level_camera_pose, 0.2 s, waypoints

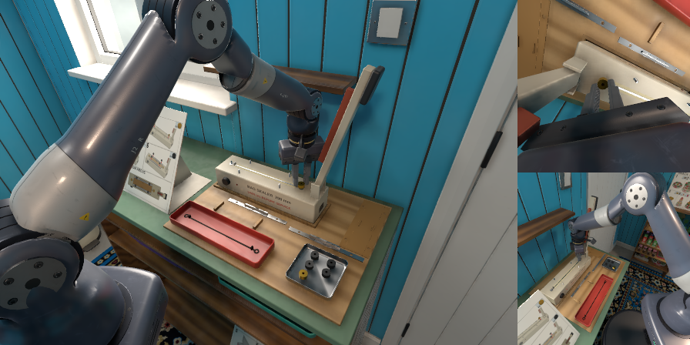R 86 497 637, 0 100 0, -99 0 -14, 18. Base. Camera 600, -3 59 81, 100 6 0
R521624409500600500401500486018 B500500500

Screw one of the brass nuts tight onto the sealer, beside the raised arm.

R521624409500600500411500454033
